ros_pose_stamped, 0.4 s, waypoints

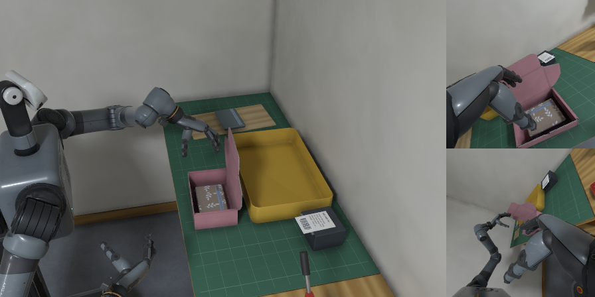R 266 -305 1035, -10 98 16, 95 15 -29, 96, tips 17 -13 122, 29 106 123, 6 107 125, -18 107 121. L 562 39 1021, 7 -20 -98, -99 14 -10, 93, tips 17 7 123, 29 -102 125, 6 -102 125, -18 -102 121. Base. Camera 266 -1124 1912, 25 77 -59, 95 -31 0
right_pose: {position: {x: 0.2658, y: -0.3047, z: 1.0350}, orientation: {x: -0.501, y: -0.413, z: -0.421, w: 0.634}}
right_gripper: {position: 0.0960}
right_thumb: {thumb_x: 0.0169, thumb_y: -0.0128, thumb_z: 0.1219}
right_index: {index_x: 0.0291, index_y: 0.1060, index_z: 0.1235}
right_middle: {middle_x: 0.0056, middle_y: 0.1070, middle_z: 0.1246}
right_ring: {ring_x: -0.0180, ring_y: 0.1068, ring_z: 0.1211}
left_pose: {position: {x: 0.5616, y: 0.0393, z: 1.0212}, orientation: {x: 0.649, y: -0.754, z: 0.099, w: 0.039}}
left_gripper: {position: 0.0926}
left_thumb: {thumb_x: 0.0172, thumb_y: 0.0075, thumb_z: 0.1230}
left_index: {index_x: 0.0286, index_y: -0.1015, index_z: 0.1247}
left_middle: {middle_x: 0.0056, middle_y: -0.1017, middle_z: 0.1246}
left_ring: {ring_x: -0.0175, ring_y: -0.1017, ring_z: 0.1210}
base: {forward: 0.0000, left: 0.0000, turn_left: 0.000}

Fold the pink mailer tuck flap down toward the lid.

right_pose: {position: {x: 0.2658, y: -0.3045, z: 1.0346}, orientation: {x: -0.500, y: -0.412, z: -0.421, w: 0.634}}
right_thumb: {thumb_x: 0.0168, thumb_y: -0.0127, thumb_z: 0.1219}
right_index: {index_x: 0.0291, index_y: 0.1059, index_z: 0.1235}
left_pose: {position: {x: 0.5679, y: 0.0330, z: 1.0292}, orientation: {x: 0.647, y: -0.753, z: 0.120, w: 0.002}}
left_gripper: {position: 0.0759}
left_thumb: {thumb_x: 0.0173, thumb_y: -0.0009, thumb_z: 0.1238}
left_index: {index_x: 0.0275, index_y: -0.0921, index_z: 0.1249}
left_middle: {middle_x: 0.0056, middle_y: -0.0927, middle_z: 0.1245}
left_ring: {ring_x: -0.0164, ring_y: -0.0926, ring_z: 0.1210}
